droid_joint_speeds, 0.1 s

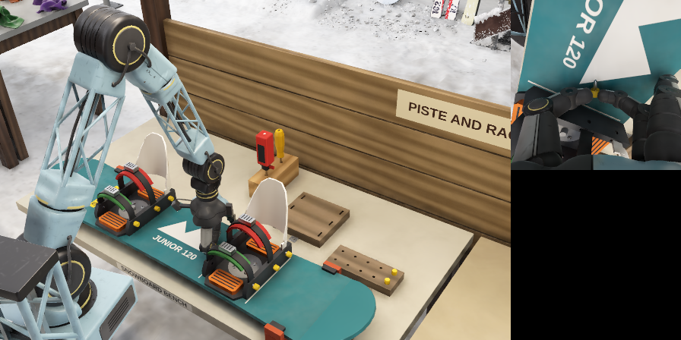R joints 23 27 2 133 -3 20 -28, 490 -163 64, -1 0 -100, 98 17 -1, 7, tips 0 -17 158, 30 112 167, 0 13 161, -30 112 167. Torso joints 545. Base. Camera -652 -810 1239, 75 33 -58, 36 -93 -6

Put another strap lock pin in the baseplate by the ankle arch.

[0.01, -0.13, 0.01, 0.01, 0.01, 0.11, -0.01, 1.00, 0.000, 0.000, 0.000, 0.000, 0.000, 0.000, 0.000, 0.000, 0.000, 0.000, 0.000, 0.000, 0.000, 0.000, 0.000, 0.00]
